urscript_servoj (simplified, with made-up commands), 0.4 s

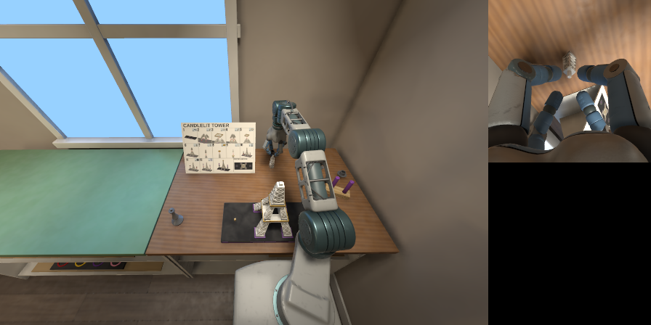R joints 23 -29 53 48 0 79 -104, 730 -8 138, 0 0 -100, -35 94 0, 37, tips 0 -28 157, 28 0 157, 0 28 157, -28 0 157. Torso joints 579. Base. Head 0 45. Camera 21 163 754, 71 0 -71, 0 -100 0
servoj([0.4018, -0.5133, 0.9323, 0.8311, 0.0064, 1.3768, -1.8232])
rq_move(195)
set_thumb([0.000, -0.028, 0.157])
set_index([0.028, 0.000, 0.157])
set_middle([0.000, 0.028, 0.157])
set_ring([-0.028, 0.000, 0.157])
set_torso([0.579])
set_base([0.000, 0.000, 0.0000])
set_head([0.0008, 0.7879])

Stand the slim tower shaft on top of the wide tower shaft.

servoj([0.4244, -0.5407, 0.9787, 0.8889, 0.0051, 1.2723, -1.8166])
rq_move(194)
set_thumb([0.000, -0.029, 0.158])
set_index([0.029, 0.000, 0.157])
set_middle([0.000, 0.029, 0.157])
set_ring([-0.029, 0.000, 0.157])
set_base([0.000, 0.000, 0.0002])
